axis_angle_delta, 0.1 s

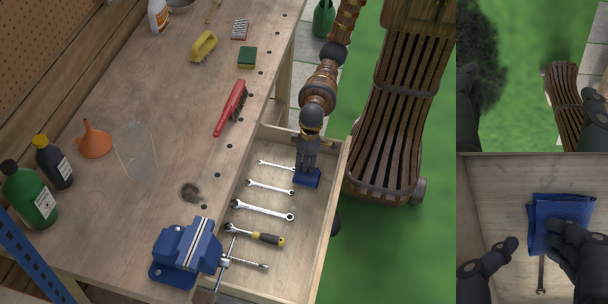R 514 -293 46, -2 1 -100, 100 7 -2, 36, tips 0 -27 145, 23 27 147, 0 27 147, -23 27 147. L 436 370 454, 0 0 -100, 0 -100 0, 126, tips 0 76 145, 23 -74 147, 0 -74 147, -23 -74 147. Camera 1517 -176 1350, -58 -23 -78, -32 95 -5

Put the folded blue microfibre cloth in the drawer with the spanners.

right position: 0.0 0.0 0.5; gripper: 3.5; thumb: 0.0 0.0 0.0; index: 0.0 -0.1 0.0; middle: 0.0 0.0 -0.1; ring: 0.0 -0.1 0.0
left position: 0.0 0.0 0.0
